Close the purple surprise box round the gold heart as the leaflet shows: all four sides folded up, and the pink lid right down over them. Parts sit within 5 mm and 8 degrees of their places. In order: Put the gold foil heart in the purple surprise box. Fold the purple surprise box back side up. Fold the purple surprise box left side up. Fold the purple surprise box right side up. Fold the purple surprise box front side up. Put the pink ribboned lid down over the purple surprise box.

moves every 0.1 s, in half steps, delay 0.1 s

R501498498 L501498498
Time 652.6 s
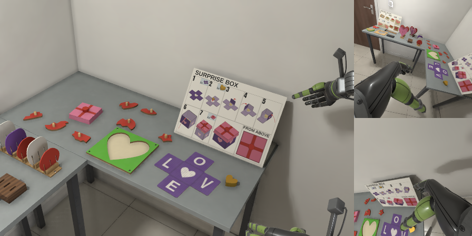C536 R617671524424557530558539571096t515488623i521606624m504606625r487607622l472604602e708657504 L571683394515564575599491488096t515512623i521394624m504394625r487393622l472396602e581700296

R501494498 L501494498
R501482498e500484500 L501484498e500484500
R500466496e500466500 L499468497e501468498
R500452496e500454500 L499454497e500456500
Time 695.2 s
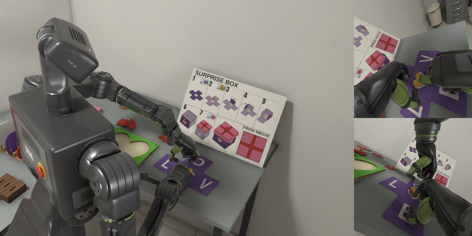C536 R515759509501586551546454576014t517526606i517567608m507543574r490540566l479539560e480738395 L521749524488599496402487485023t516480606i517427608m506457575r490460566l479461559e437690561

L519440527e508460511
L521438528
L513458519
L503484506
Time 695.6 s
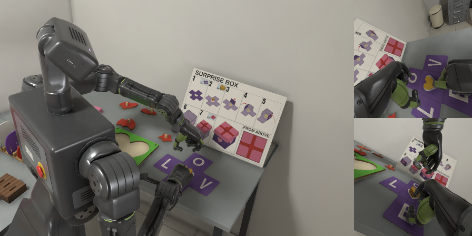C536 R515759509501586551546454576014t517526607i517567608m507543574r490540566l479539560e480738395 L525738529488599496402488485023t516480606i517427608m506457575r490460566l479461559e439683563

hold
hold
R498484495 L469504519506500494500
R504460493 L436510537510500490500
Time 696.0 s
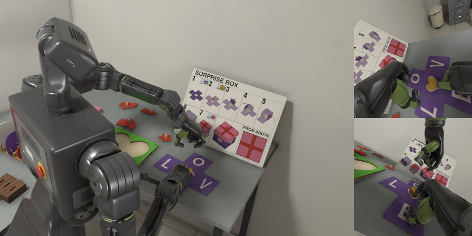C536 R515759509501586551546454576014t517526607i517567608m507543574r490540566l479539560e480738395 L525736530488599496402488486023t516480606i517427608m506457575r490460566l479461559e439682563

R530458501t500499500 L418512544513500489500
R558476507t502500500 L419514542513500489500
R578494512 L428528538513500489500
R586500514 L441540531513502489500
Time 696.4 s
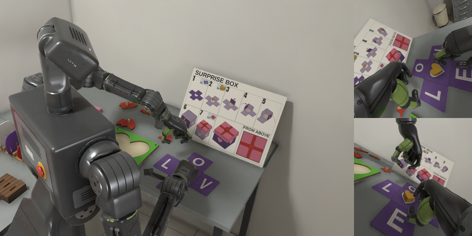C536 R521753509501586551545454577014t516526607i517567608m507543574r490540566l479539560e487738396 L510739539496600505401497485023t516480606i517427608m506457575r490460566l479461559e421683569

R589504513 L460556519512502491500e447522500
R584504513 L477566508509500491500e472528493
R582504514 L488570500508500493500
R573502513 L495562497506500494500
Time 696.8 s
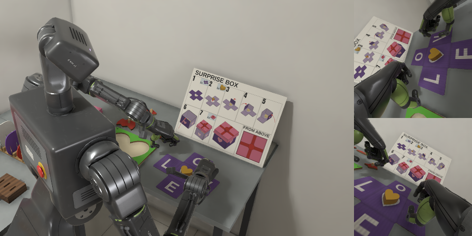C536 R540754513501586551545454577014t517526607i517567608m507543574r490540566l479539560e503734399 L502751545503599513401505485023t516480606i517427608m506457575r490460566l479461559e410688570

R547502506 L497540496505500496500
R518500501 L499516497
R501498498 L499502497
hold
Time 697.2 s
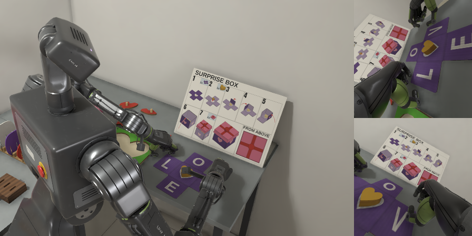C536 R550755515501586551545454576014t517526607i517567608m507543574r490540566l479539560e511730401 L501760545506598517401509485023t516480606i517427608m506457575r490460566l479461559e409694567

hold
R501498498
hold
hold
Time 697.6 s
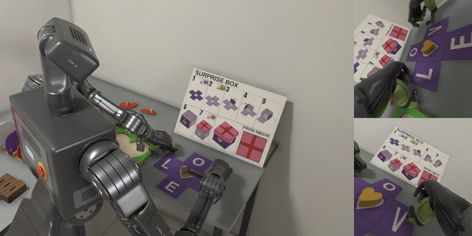C536 R551755515501586551545454576014t517526607i517567608m507543574r490540566l479539560e511730402 L501760545506598517401509485023t516480606i517427608m506457575r490460566l479461559e409694567

R498508503497500498500 L499508502
R498518508493498496500 L501516503
R499522506 L502516501
R500518500 L505512496
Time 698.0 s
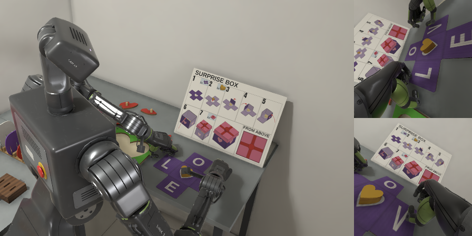C536 R551757516502588548544456578014t517526607i517567608m507543574r490540566l479539560e511730403 L502762545506598517401509485023t516480606i517427608m506457575r490460566l479461559e409695567

R499512497 L508506491
R499508497 L511502488
Rt500499500 L511502488t502500501
L509502491
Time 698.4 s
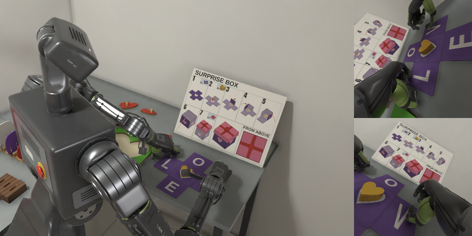C536 R551759516502587548544456578013t518527607i517567608m507543574r490540566l479539560e512730403 L504763544506598517401509485023t515480606i517427608m506457575r490460566l479461559e411696566

L508500493499498497500
R498508499t500499500 L508498493
L507494492t504499500
L504488493
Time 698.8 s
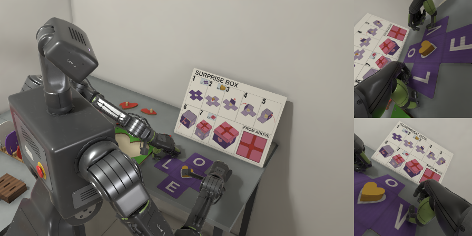C536 R551759516502588548544456578013t516527606i517567608m507543574r490540566l479539560e512730404 L505763543507598517402509484023t514480607i517427608m506457575r490460566l479461559e412697565

Rt501499500 L504480493
L504474493t504497499
L508466491
Rt502498501 L514460487t505497499e518480508
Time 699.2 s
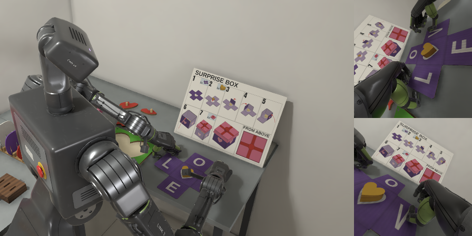C536 R551759516502588548544456579013t516527606i517567608m507543574r490540566l479539560e512730403 L505760543507598517402509485024t515481607i517427608m506457575r490460566l479461559e412696566

L521454482t505496498e527480506
L523458483t499500500
Rt502498501 L528460479t497501500
Rt502498501 L532464476
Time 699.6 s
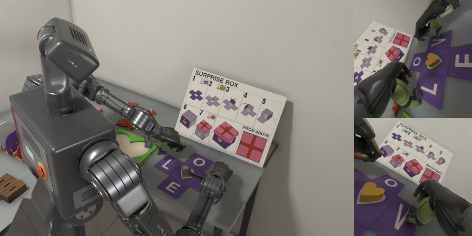C536 R551759516502588548544456578013t517527606i517567608m507543574r490540566l479539560e512730404 L510751539507598517402510485021t519478606i517427608m506457575r490460566l479461559e417693567

L536470472
L539478471
L541488468
Rt502497501 L540496470
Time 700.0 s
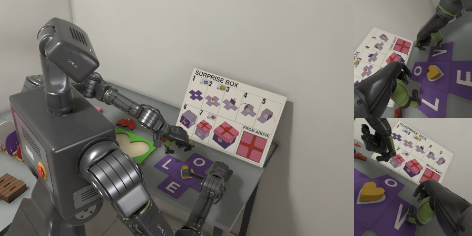C536 R551759516502588548544456578013t517527606i517567608m507543574r490540566l479539560e512730403 L519746533507598517402509485022t517479606i517427608m506457575r490460566l479461559e428693564

L537506470e546504480
L534512473
L529516477
L519518483
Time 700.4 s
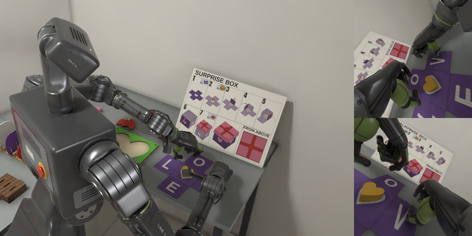C536 R551759516502588548544456578014t517526606i517567608m507543574r490540566l479539560e512730403 L526748527507598517402509485022t517479606i517427608m506457575r490460566l479461559e435694561

L513512489
L506506494
hold
L496496503
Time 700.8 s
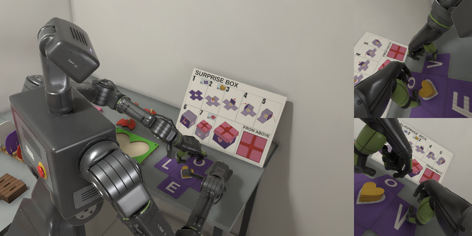C536 R551759516502588548544456578014t517526606i517567608m507543574r490540566l479539560e512730403 L529750525507598517402509485022t517479606i517427608m506457575r490460566l479461559e439696558

L488474509
Rt501497501 L478452515
L470438520
L469438522
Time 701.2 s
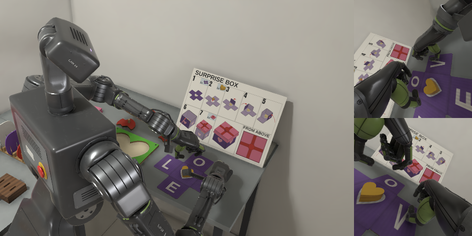C536 R551759516502588548544456578014t517526607i517567608m507543574r490540566l479539560e512730403 L526744528507598517402510485022t517479606i517427608m506457575r490460566l479461559e437694560

Rt501497500 L481458514
L493484505
hold
hold
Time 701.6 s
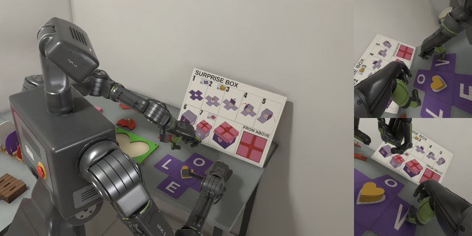C536 R551759516502588548544456578014t517526606i517567608m507543574r490540566l479539560e512730403 L523737530507598517402510485022t517479606i517427608m506457575r490460566l479461559e433689564

R495498497 L483504509e486494508
R494488494 L465510522
R497480494 L445516536499500502500
R498478495502500501500t500501500 L433522542
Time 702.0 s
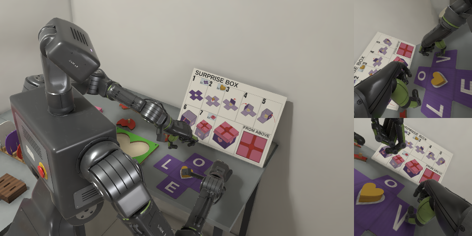C536 R551758515502588548544456578016t518524607i517567608m507543574r490540566l479539560e512730403 L518738533507598517402510485022t517479606i517427608m506457575r490460566l479461559e429689565

R497484496t499502500 L432530540
R499490497t499502500 L442538534502500501500
R499494497 L459546525
L475552516e476510498
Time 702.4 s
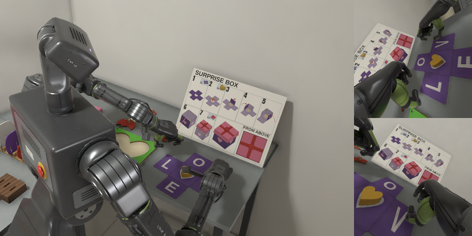C536 R551755514502588548544456578014t517526607i517567608m507543574r490540566l479539560e512730402 L505746542506598517402509485022t517479606i517427608m506457575r490460566l479461559e414689569

L484554507
L489552503
L492538502
L495524502
